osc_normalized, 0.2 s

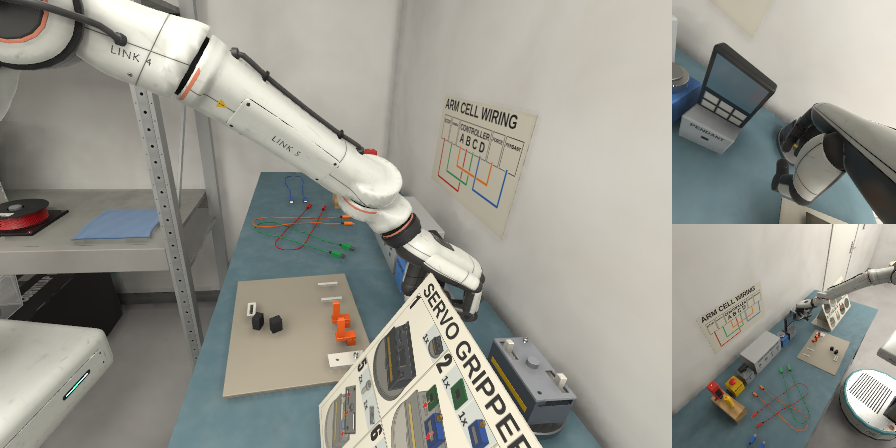R 742 297 101, 7 -9 -99, 100 7 6, 3, tips 24 49 155, 25 85 157, 9 62 105, -14 57 94, -30 55 84. Base. Camera 581 -190 518, -7 90 -44, 100 9 4

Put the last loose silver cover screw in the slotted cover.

[-0.279, -0.038, -0.059, -0.150, -0.007, 0.125, 0.95, 0.000, 0.000, 0.000, 0.000, 0.000, 0.000, 0.000, 0.000, 0.000, 0.000, 0.000, 0.000, 0.000, 0.000, 0.000, 0.000, 0.000, 0.000]
